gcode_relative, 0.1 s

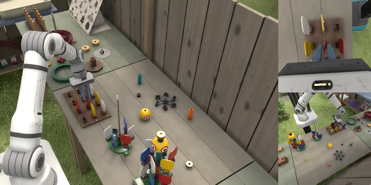R 432 347 939, -1 -35 -94, -100 2 0, 15. Base. Camera 98 -665 1939, 40 61 -68, 84 -54 1

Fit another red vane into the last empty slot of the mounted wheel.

G91 G1 X0.2 Y-0.2 Z-1.5
